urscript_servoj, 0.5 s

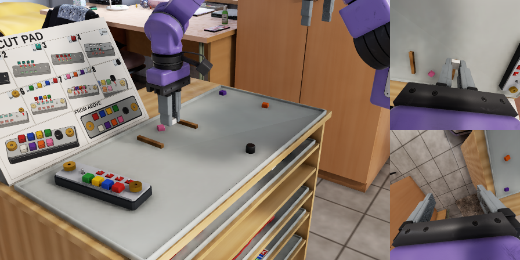R joints 105 42 91 98 60 123 -166, 500 -160 228, 0 0 -100, 0 100 0, 94. L joints 146 9 -27 106 26 -47 -11, 446 439 88, 0 -1 -100, -25 97 -1, 17. Torso joints 679. Base. Camera -256 939 469, 70 -57 -43, -63 -77 -1
servoj([1.8336, 0.7380, 1.5858, 1.7092, 1.0469, 2.1511, -2.8972]) # right
rq_move(0) # right
servoj([2.5395, 0.1499, -0.4694, 1.8542, 0.4511, -0.8143, -0.1905]) # left
rq_move(208) # left
set_torso([0.679])
set_base([0.000, 0.000, 0.0000])

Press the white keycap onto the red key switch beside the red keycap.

servoj([2.5913, 0.3701, -0.7108, 1.7705, 0.3821, -0.8531, -0.3215]) # left
rq_move(254) # left
set_base([0.000, 0.000, -0.0003])
